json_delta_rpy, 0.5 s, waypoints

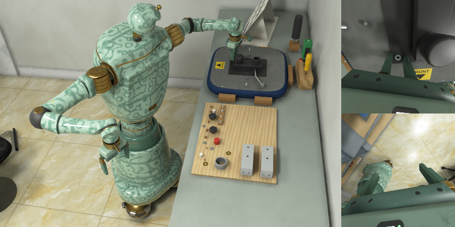R 358 -407 110, -1 0 -100, 0 -100 0, 110. L 231 603 78, 0 1 -100, 22 -97 -1, 28. Base. Camera 1353 -1008 1367, -55 52 -66, 72 69 -6

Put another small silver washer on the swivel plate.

{"right": {"position": {"x": 0.1, "y": -0.2, "z": 0.0}}, "left": {"position": {"x": 37.7, "y": -40.4, "z": 85.0}, "rotation": {"roll": -0.1, "pitch": -0.3, "yaw": -5.1}}, "base": {"forward": 0.1, "left": -0.2, "turn_left": 0.0}}
